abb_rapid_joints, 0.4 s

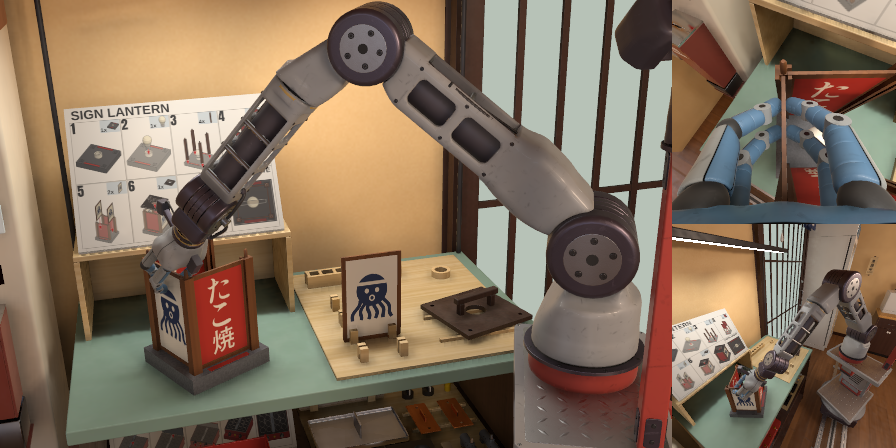R joints 4 43 96 98 -21 15, 977 -143 1000, 55 -40 -74, -58 -81 0, 1, tips 18 -8 147, 18 9 147, -18 9 147, -18 -9 147. Torso joints 483. Base. Camera 371 1147 1621, 20 -91 -36, -98 -20 -3
MoveAbsJ [4.2,43.4,95.6,98.3,-21.1,15.4], vmax, fine, tool0;
g_MoveTo 1.5;
Set_thumb [18.4,-8.5,146.7];
Set_index [18.4,9.0,146.7];
Set_middle [-18.4,8.7,146.9];
Set_ring [-18.4,-8.8,146.8];
Set_torso [482.6];
Set_base [0.0,0.0,0.0];

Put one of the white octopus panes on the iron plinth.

g_MoveTo 8.2;
Set_thumb [18.4,-13.2,146.2];
Set_index [18.4,13.3,146.5];
Set_middle [-18.4,13.7,146.7];
Set_ring [-18.4,-13.3,146.6];
